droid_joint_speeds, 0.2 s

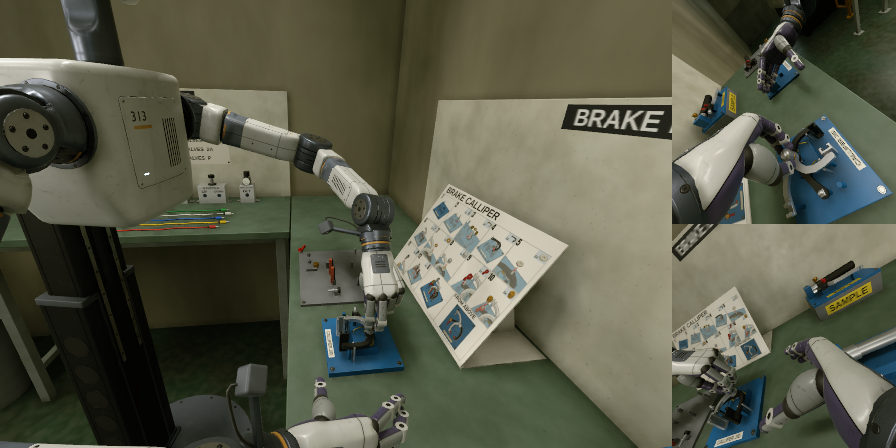R joints -2 40 -4 93 105 -37 5, 538 -264 84, 18 91 -36, 98 -20 0, 96, tips 15 -12 123, 21 106 124, 4 106 125, -13 107 122, -28 104 102. L joints 74 14 -94 73 93 -43 -27, 563 -81 70, 1 0 -100, -18 98 0, 13, tips 16 -33 124, 24 -61 125, 6 -61 124, -10 -43 56, -22 -42 51. Torso joints 791. Base. Camera 520 -575 474, -6 93 -37, 100 8 2

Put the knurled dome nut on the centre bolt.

[0.00, 0.00, 0.00, 0.00, 0.00, 0.00, 0.00, 0.00, 0.000, 0.000, 0.000, 0.000, 0.000, 0.000, 0.000, 0.000, 0.000, 0.000, 0.000, 0.000, 0.000, 0.000, 0.000, -0.07, -0.40, 0.28, -0.91, 0.95, -0.97, -2.20, 1.00, 0.000, 0.000, 0.000, 0.000, 0.000, 0.000, 0.000, 0.000, 0.000, 0.000, 0.000, 0.000, 0.000, 0.000, 0.000, -0.002, 0.000, 0.000, 0.00]
